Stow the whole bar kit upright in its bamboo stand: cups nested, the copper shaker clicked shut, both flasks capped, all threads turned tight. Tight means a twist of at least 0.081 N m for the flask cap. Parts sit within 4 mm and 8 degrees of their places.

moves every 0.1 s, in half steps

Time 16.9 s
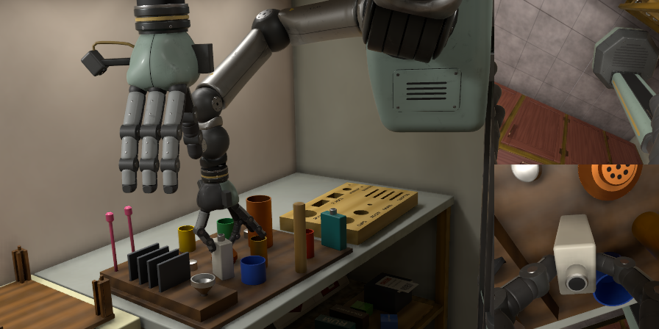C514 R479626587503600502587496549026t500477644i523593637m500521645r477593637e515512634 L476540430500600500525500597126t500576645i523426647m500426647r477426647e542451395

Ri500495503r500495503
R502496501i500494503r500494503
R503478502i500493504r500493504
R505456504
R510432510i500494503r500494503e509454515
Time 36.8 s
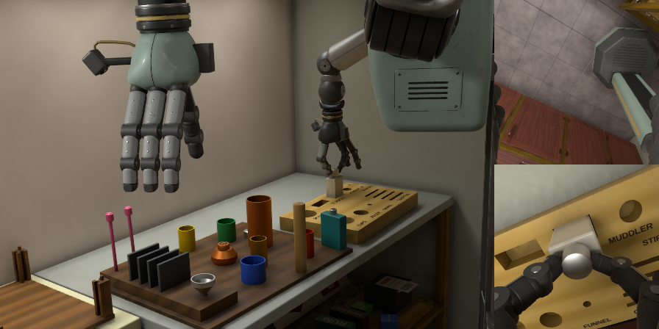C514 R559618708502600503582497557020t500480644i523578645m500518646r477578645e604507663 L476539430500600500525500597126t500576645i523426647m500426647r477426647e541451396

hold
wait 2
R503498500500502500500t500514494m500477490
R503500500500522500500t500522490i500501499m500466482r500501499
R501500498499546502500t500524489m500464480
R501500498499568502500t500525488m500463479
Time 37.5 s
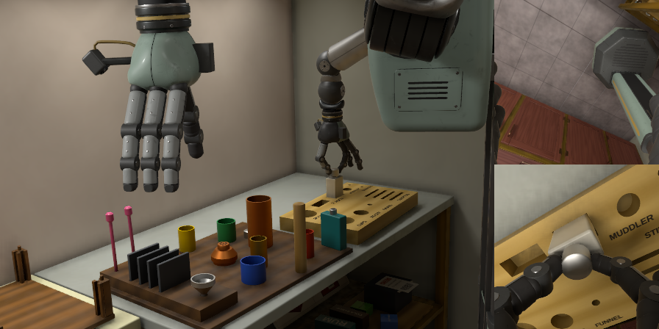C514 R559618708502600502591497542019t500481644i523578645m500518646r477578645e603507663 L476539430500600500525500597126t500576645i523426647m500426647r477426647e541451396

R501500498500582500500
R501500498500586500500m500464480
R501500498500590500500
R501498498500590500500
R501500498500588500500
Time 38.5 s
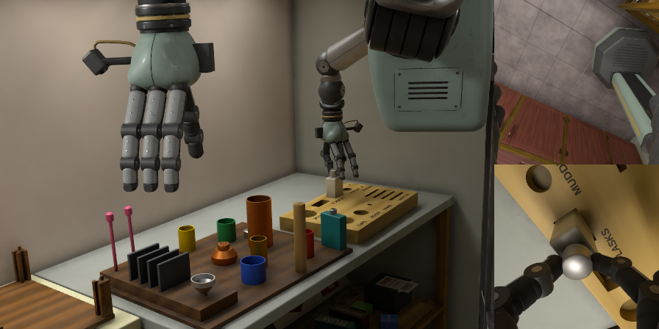C514 R559618708502600497534497406019t500481644i523578645m500518646r477578645e601507664 L476539430500600500525500597126t500576645i523426647m500426647r477426647e541451396

R501500498500590500500
R501500498500590500500
R500500500500588500500
R500500500500588500500
R500500497499590502500
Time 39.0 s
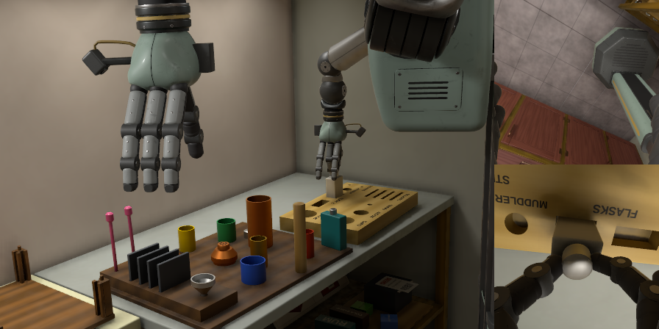C514 R559618708500600497451497413019t500481644i523578645m500518646r477578645e602507664 L476539430500600500525500597126t500576645i523426647m500426647r477426647e541451396

R500500497499588502500
R501500498500590500500
R501500498500588500500
R501500498500590500500
R501500498500588500500
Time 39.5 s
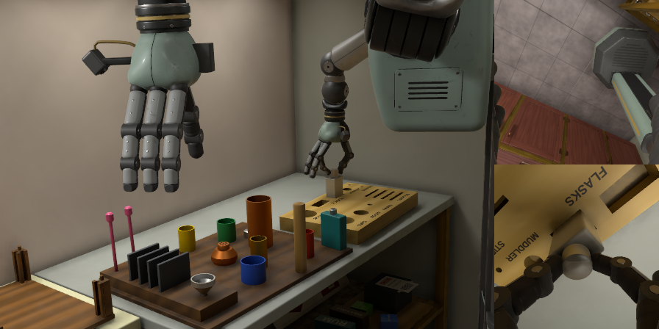C514 R559618708497600499402497479019t500481644i523578645m500518646r477578645e604506663 L476539430500600500525500597126t500576645i523426647m500426647r477426647e541451396

R501500498500590500500
R500500500500590500500
R500500500500588500500
R501500498500588500500
R501500498499590502500
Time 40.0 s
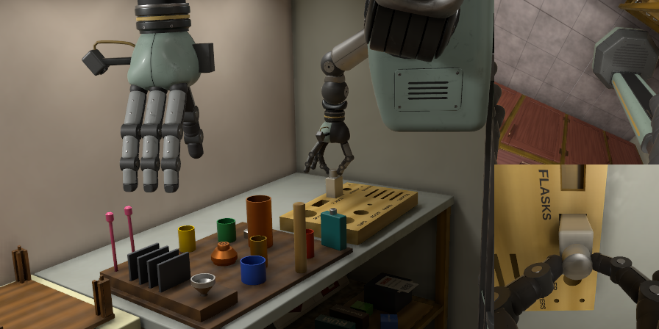C514 R559619708498600501420497559019t500481644i523578645m500518646r477578645e605506663 L476539430500600500525500597126t500576645i523426647m500426647r477426647e541451396

R503500500499590502500
R503500500500590500500
R503500500500590500500
R501500498500588500500
R501500498500578500500
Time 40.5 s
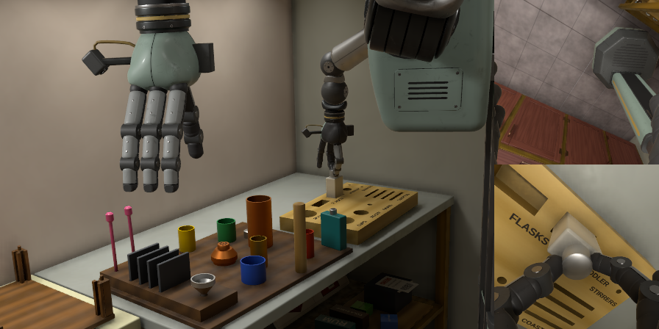C514 R559619708499600503492497600019t500481644i523578645m500518646r477578645e605506663 L476539430500600500525500597126t500576645i523426647m500426647r477426647e541451396

R501500498500564500500
R501500498500540500500
hold
hold
R503500500500502500500t500520492m500469485
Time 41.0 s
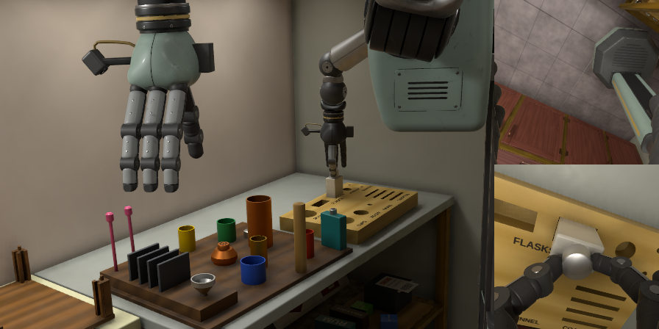C514 R559619708500600503523497597019t500481644i523578645m500518646r477578645e604506663 L476539430500600500525500597126t500576645i523426647m500426647r477426647e541451396

Rt500508498m500487496
R501500498500502500500t500499500m500500501
Rm500501500
R501498498t500500499
R501498498500494500500t500500499m500500499
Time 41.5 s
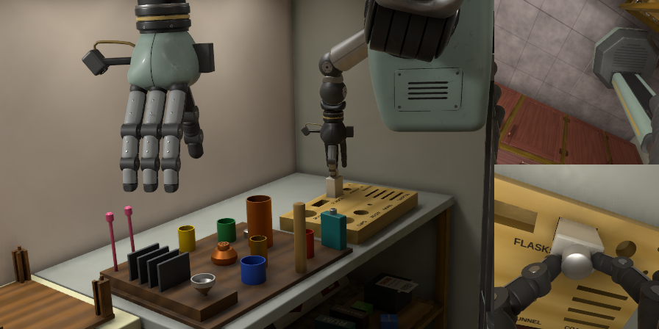C514 R559619708500600503525497597024t500479644i523578645m500520646r477578645e604506663 L476539430500600500525500597126t500576645i523426647m500426647r477426647e541451396

R502496497500474500500t500498500m500502500
R502496497500448500500t500493500i500507496m500507500r500507496
R502496497502422501500t500492501i500514492m500507500r500514492
R502498497502404501500t500494501i500519488r500519488
R501498498500398500500i500516490r500516490
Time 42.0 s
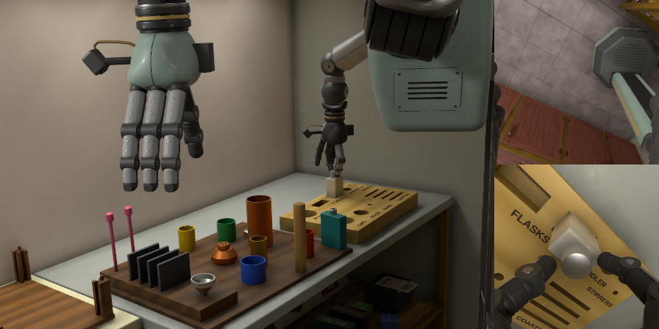C514 R559618708498600503469497595037t500472644i523589639m500527646r477589639e605505663 L476539430500600500525500597126t500576645i523426647m500426647r477426647e541451396

R503498500500398500500i500512491r500512491
R501498498500396500500i500507495r500507495
R501498498500398500500i500504497r500504497
R501498498502396501500
R503498500502396501500
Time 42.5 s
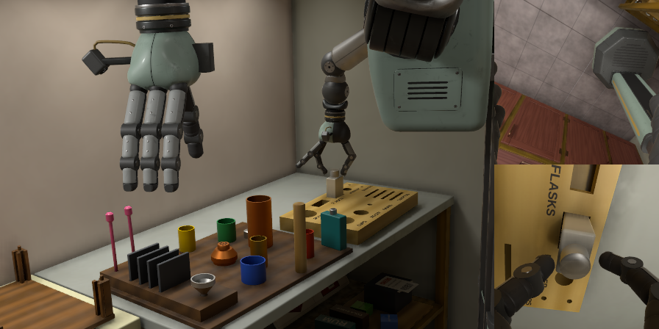C514 R559618708497600500404497527039t500471645i523602629m500527646r477602629e604505663 L476539430500600500525500597126t500576645i523426647m500426647r477426647e541451396

R501496498500396500500
R501498498500396500500i500501499r500501499
R501498498502398501500
R501498498502396501500
R501498498501398498500
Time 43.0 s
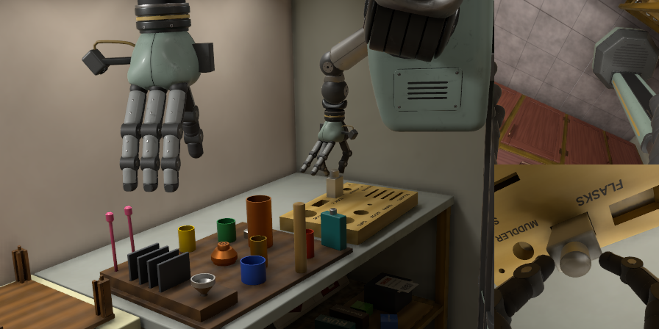C514 R559618708498600497425497434039t500471645i523601631m500527646r477601630e602505664 L476539430500600500525500597126t500576645i523426647m500426647r477426647e541451396

R501498498501396498500i500502498
R500498497500396500500r500502498
R501498498502396501500
R501498498502396501500
R501498498500398500500
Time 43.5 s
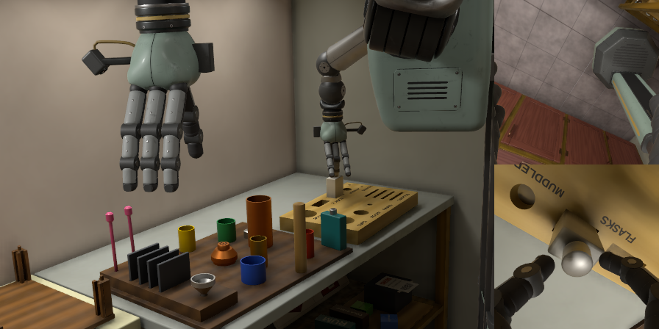C514 R559618708501600497514497401039t500471645i523601631m500527646r477601631e600506664 L476539430500600500525500597126t500576645i523426647m500426647r477426647e541451396

R501498498500398500500
R501498498502396501500
R501498496502396501500
R500496497500398500500
R502498497500396500500
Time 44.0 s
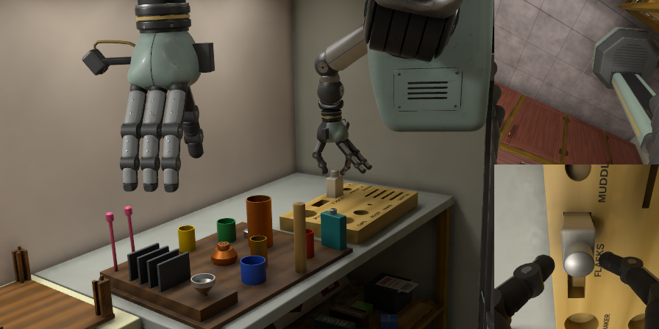C514 R559618708503600499590497456039t500471645i523601631m500527646r477601631e600505664 L476539430500600500525500597126t500576645i523426647m500426647r477426647e541451396

R502498497502396501500
R502498497502396501500e507500498
R501498498500400500500
R500498497500412500500
R501498498502434501500
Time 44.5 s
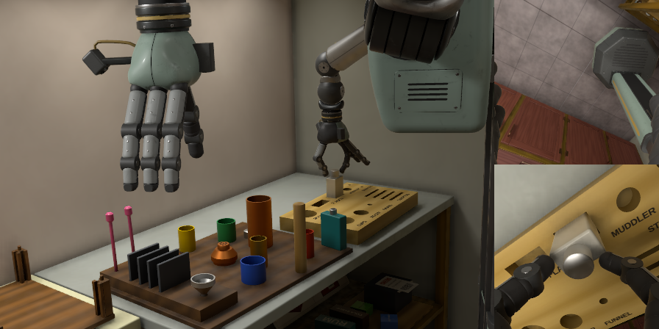C514 R559618708503600502589497546039t500471645i523601631m500527646r477601631e602505664 L476539430500600500525500597126t500576645i523426647m500426647r477426647e541452396

R502498497502462501500
hold
hold
hold
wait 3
R501498496
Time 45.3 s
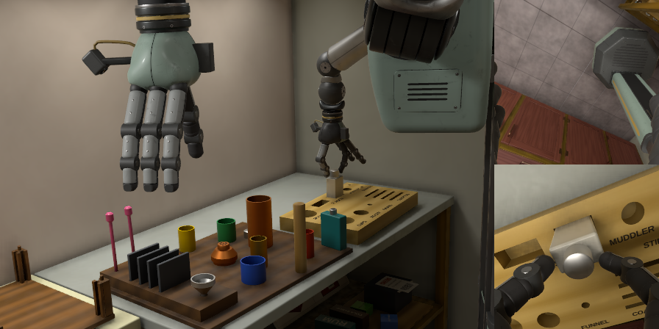C514 R559618708502600502580497560039t500471645i523601631m500527646r477601631e602504664 L476539430500600500525500597126t500576645i523426647m500426647r477426647e541452396

hold
hold
hold
R506498499t500503500i500502498m500497500r500502498
R509498502500502500500t500507500m500494500
Rt500510500m500491500
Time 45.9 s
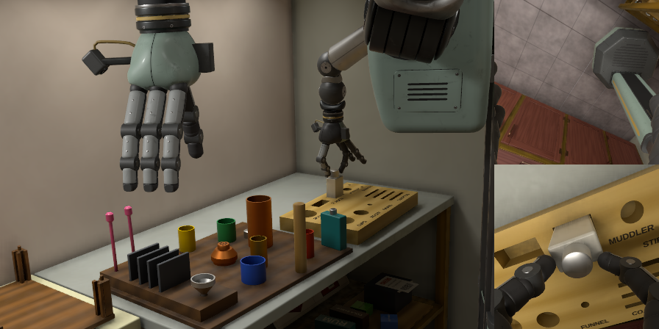C514 R560618708502600502580497559034t500473645i523601631m500525646r477601631e603504664 L476539430500600500525500597126t500576645i523426647m500426647r477426647e541452396

Rt500510500i500502498m500490500r500502498
Rt500506498i500501499m500491497r500501499
Rt500513494i500499501m500480491r500499501
R502498497500504500500t500522489i500496503m500467482r500496503
R502500497500510500500t500524488i500494505m500466481r500494505
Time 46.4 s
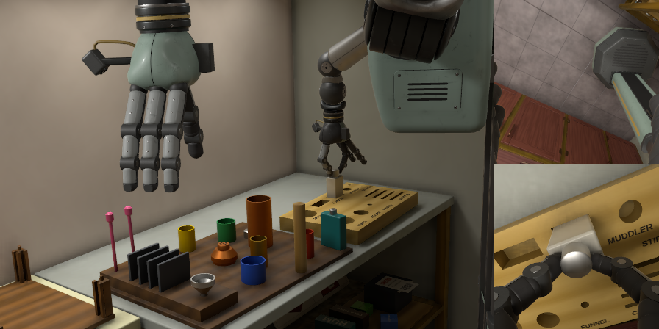C514 R560618708502600502581497558020t500480644i523598633m500518645r477598633e603504664 L476539430500600500525500597126t500576645i523426647m500426647r477426647e541452396

R501498498500528500500t500523490i500493505m500467483r500493505
R501498498500548500500t500516494i500494505m500475490r500494505
R501498498500568500500t500510497i500493505m500484495r500493505
R501498498500582500500t500511497i500493504m500482494r500493504
R501498498500588500500t500514495i500496502m500478491r500496503
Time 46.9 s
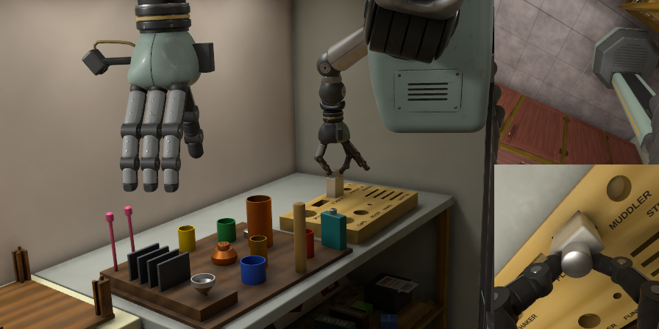C514 R560619708503600501599497511021t500480644i523589640m500518646r477589640e602505664 L476539430500600500525500597126t500576645i523426647m500426647r477426647e541452396

R501500498500590500500t500518493i500498501m500474488
R501500498500590500500t500520492i500496502m500471486r500498501
R501498498498590499500t500523490i500495503m500467483r500501499
R501498498500574500500t500525488i500496502m500464480
R503498500500560500500i500497501
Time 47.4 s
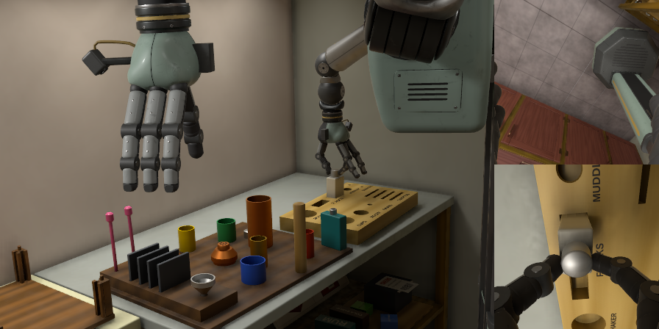C514 R560619708503600499577497436019t500481644i523583643m500518645r477584643e600506664 L476539430500600500525500597126t500576645i523426647m500426647r477426647e541452396

R504498498500554500500
R502498497500554500500t500522490i500497501m500468483
R502498497500552500500t500516494i500495502m500475489r500504497
R501500498500552500500t500510497i500495502m500484494r500503498
R501500498500552500500i500497501r500504497
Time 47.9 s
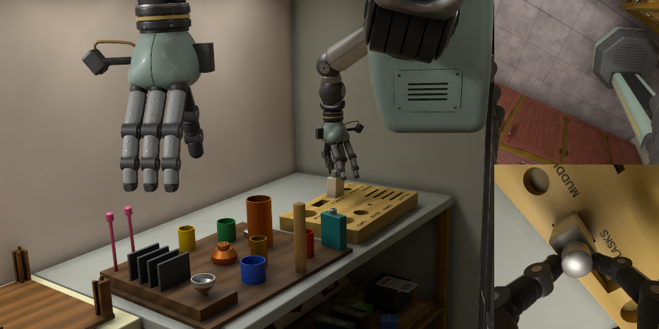C514 R560619708502600497536497407020t500481644i523577645m500518646r477583644e600506664 L476539430500600500525500597126t500576645i523426647m500426647r477426647e541452396

R501498498500552500500t500512496m500482493
R503498500500552500500t500515494i500501500m500478490r500505497
R503500500500552500500t500514495i500501500m500479492
R504500498500552500500t500511496m500484494
R502498497500552500500
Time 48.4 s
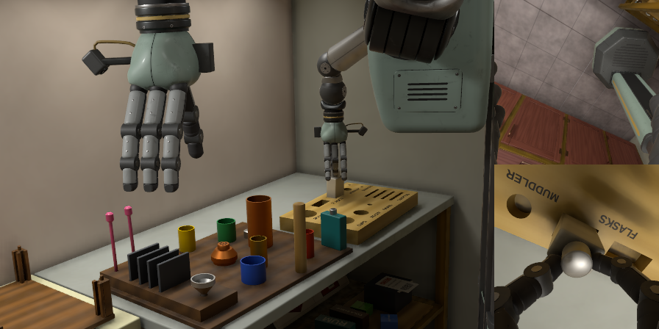C514 R560619708500600497486497401020t500480644i523577645m500518646r477586642e601505664 L476539430500600500525500597126t500576645i523426647m500426647r477426647e541452396

R502498497500552500500t500513495m500480492
R501500498500548500500t500512495m500481492
R501500498500536500500t500513495m500480492
R502498497500524500500t500516493m500476489
R502498497500520500500t500518492m500472487
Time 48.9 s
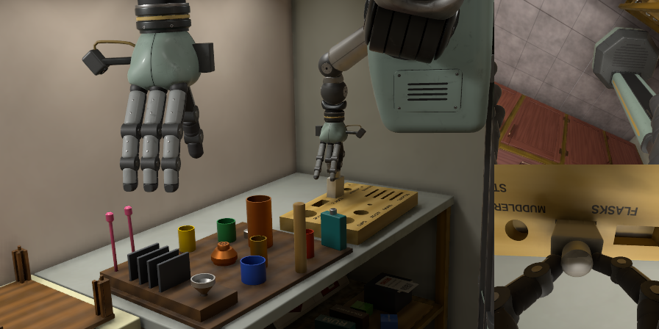C514 R560619708499600497450497413020t500480644i523577646m500518646r477587641e601505664 L476539430500600500525500597126t500576645i523426647m500426647r477426647e541452396

R501498498500500500500t500521491i500501500m500469484
hold
Rt500520491
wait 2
R502498497500502500500t500521491m500467483
R502498497500506500500t500523489i500500499m500464480
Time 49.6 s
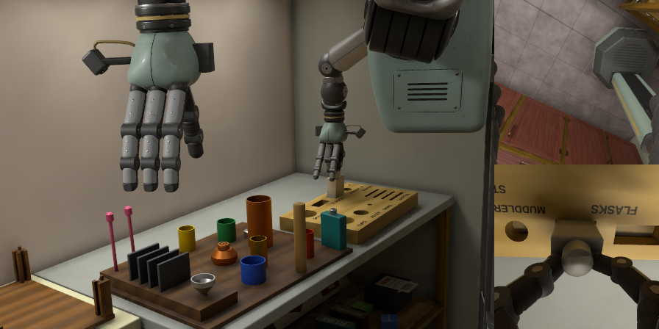C514 R560619708500600497450497413019t500481644i523578645m500518646r477587641e601505664 L476539430500600500525500597126t500576645i523426647m500426647r477426647e541452396

R501498498500512500500
R501498498500516500500
R501498498500518500500
R502496497502518501500
R501498498500494500500
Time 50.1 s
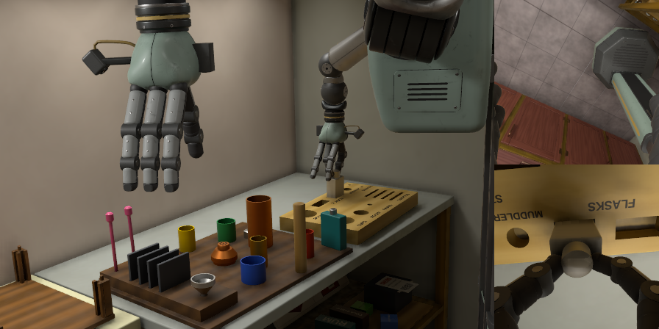C514 R560619708499600497439497421019t500481644i523578645m500518646r477587641e602505664 L476539430500600500525500597126t500576645i523426647m500426647r477426647e541452396

hold
hold
hold
hold
R502498497500502500500t500518492i500498501m500470485
R502498497500506500500t500512495i500496502m500479491r500499500
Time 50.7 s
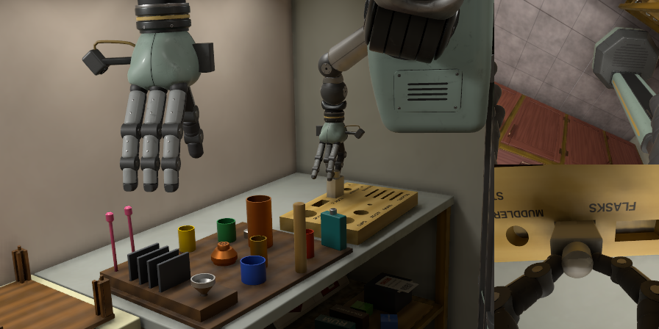C514 R560619708500600497443497418019t500481644i523578645m500518646r477587641e601505664 L476539430500600500525500597126t500576645i523426647m500426647r477426647e541452396

R501498498500512500500t500509497i500497501m500483494r500501500
R501498498502516501500t500511496i500500501m500481492
R501498498502518501500t500514495i500502500m500477490r500503498
R502498497500518500500t500517493m500474488r500501499
R502498497500514500500t500520492m500470485r500499501
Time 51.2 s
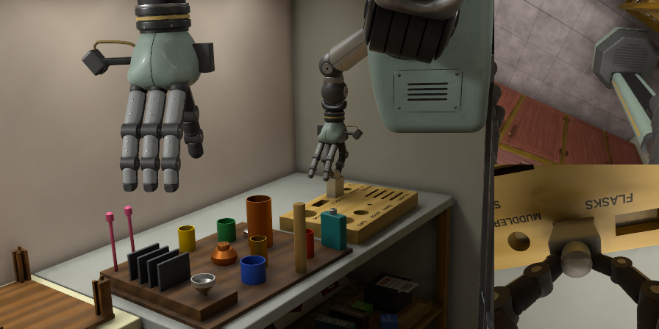C514 R560619708499600497432497426020t500480644i523577646m500518646r477587641e602505664 L476539430500600500525500597126t500576645i523426647m500426647r477426647e541452396

R502498497500510500500t500522490i500500499m500467482
R502498497500506500500t500519492m500471486r500498501
R501498498500506500500t500513495i500498500m500480491r500501500
R501498498500506500500t500509497m500485494
R501498498500508500500i500500501r500501499
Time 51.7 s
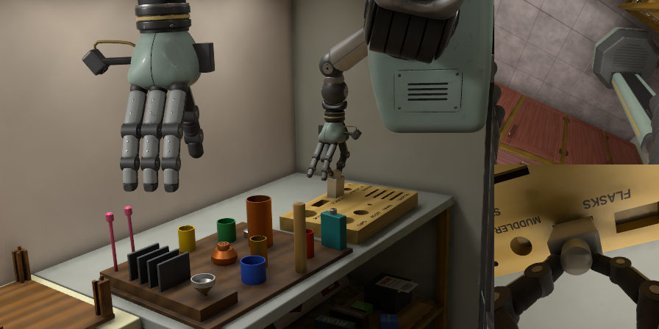C514 R560619708499600497427497431019t500481644i523576645m500517645r477587641e602505664 L476539430500600500525500597126t500576645i523426647m500426647r477426647e541452396

R502498497500512500500i500501500r500501499
R502498497500516500500t500511496m500483493
R502498497500518500500t500514495m500479491
R501498498500518500500t500517493m500475488
R501498498500518500500t500519492i500501500m500472486
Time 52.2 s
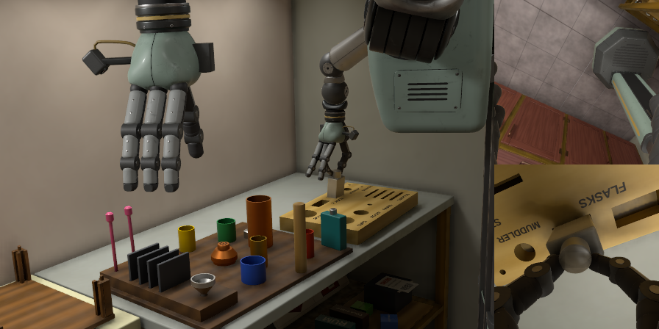C514 R560619708498600498418497443015t500482644i523577646m500515644r477584643e602504664 L476539430500600500525500597126t500576645i523426647m500426647r477426647e541452396

R502500497500518500500t500521490m500472485
R504498495500518500500t500523489m500470483
R503498492500518500500
R503498492500518500500t500523489m500469483
R506498492498518499500
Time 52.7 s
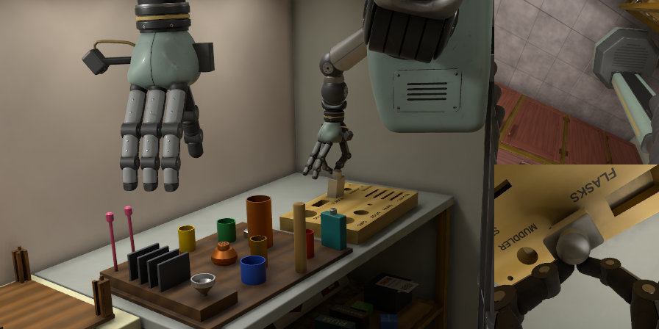C514 R559619709498600498409497458000t500491640i523578645m500504640r477584643e602504664 L476539430500600500525500597126t500576645i523426647m500426647r477426647e541452396

R507498491498518499500t500514494m500480489
R507498491500518500500t500510497m500485494
R507500491500518500500t500507498m500490496
R506500489498518499500t500503499m500493498
R506500489498518499500t500499501m500499501
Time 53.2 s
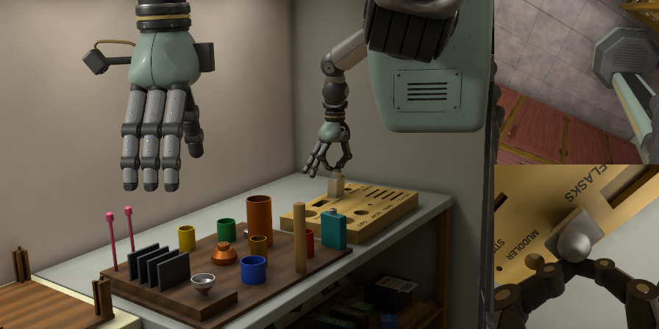C514 R559619709497600499404497474000t500493641i523578645m500503641r477584643e603504664 L476539430500600500525500597126t500576645i523426647m500426647r477426647e541452396

R506502489498518499500t500497501m500502502
R506502489498518499500t500496502i500501499m500505503r500505497
R506500489498518499500t500495503i500504498m500506503r500507495
R504500488500518500500t500494503i500508496m500506502r500509494
R504502488500518500500t500493503i500510494m500505502r500509494
